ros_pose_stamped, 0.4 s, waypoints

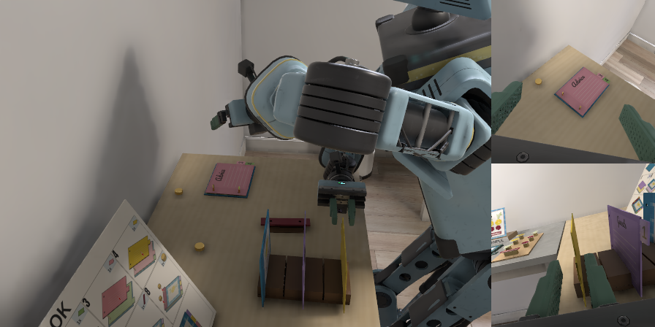R 225 133 893, -6 100 0, 100 6 0, 26. L 467 70 1085, 49 -65 -58, -83 -55 -7, 110. Base. Camera 270 978 1537, 17 -84 -52, -98 -19 -2
right_pose: {position: {x: 0.2250, y: 0.1330, z: 0.8929}, orientation: {x: -0.484, y: -0.515, z: -0.486, w: 0.514}}
right_gripper: {position: 0.0263}
left_pose: {position: {x: 0.4671, y: 0.0700, z: 1.0855}, orientation: {x: 0.776, y: -0.433, z: 0.418, w: 0.188}}
left_gripper: {position: 0.1100}
base: {forward: 0.0000, left: 0.0000, turn_left: 0.000}

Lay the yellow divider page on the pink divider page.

right_pose: {position: {x: 0.2219, y: 0.1888, z: 0.8934}, orientation: {x: -0.484, y: -0.515, z: -0.486, w: 0.514}}
left_pose: {position: {x: 0.4674, y: 0.0702, z: 1.0854}, orientation: {x: 0.776, y: -0.433, z: 0.418, w: 0.188}}
base: {forward: 0.0001, left: 0.0000, turn_left: 0.000}
